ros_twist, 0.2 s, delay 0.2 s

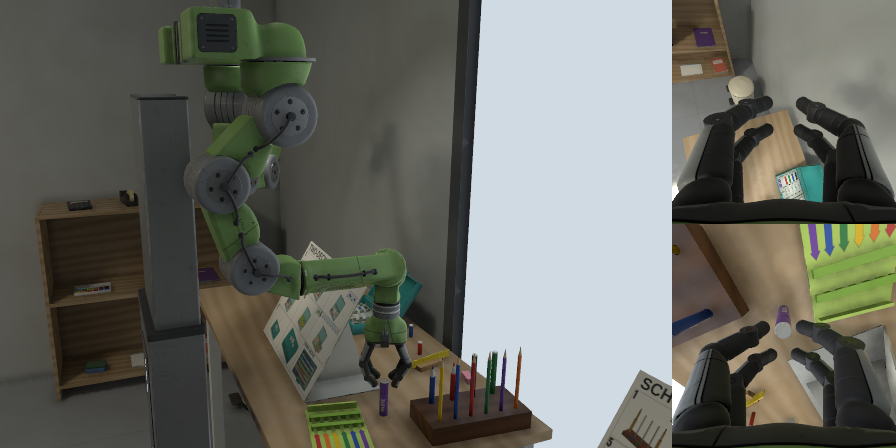R 315 -183 842, -1 0 -100, -90 44 1, 28, tips 18 -23 147, 18 21 147, -18 16 146, -18 -17 146. L 379 621 1322, 42 61 -67, 90 -35 25, 25, tips 18 21 147, 18 -20 147, -18 -20 147, -18 20 147. Base. Camera -227 -1258 1489, 36 90 -24, 93 -37 0

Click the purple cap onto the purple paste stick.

right_twist: {linear: {x: -0.001, y: 0.003, z: 0.029}, angular: {x: 0.00, y: 0.00, z: 0.00}}
right_gripper: {position: 0.021}
right_thumb: {thumb_x: 0.000, thumb_y: 0.024, thumb_z: 0.000}
right_index: {index_x: 0.000, index_y: -0.031, index_z: 0.000}
right_middle: {middle_x: 0.000, middle_y: -0.028, middle_z: -0.002}
right_ring: {ring_x: 0.000, ring_y: 0.027, ring_z: -0.001}
left_twist: {linear: {x: 0.000, y: 0.000, z: 0.000}, angular: {x: 0.00, y: 0.00, z: 0.00}}
left_gripper: {position: 0.025}
left_thumb: {thumb_x: 0.000, thumb_y: 0.000, thumb_z: 0.000}
left_index: {index_x: 0.000, index_y: 0.000, index_z: 0.000}
left_middle: {middle_x: 0.000, middle_y: 0.000, middle_z: 0.000}
left_ring: {ring_x: 0.000, ring_y: 0.000, ring_z: 0.000}
cmd_vel: {linear: {x: 0.000, y: 0.000}, angular: {z: 0.00}}
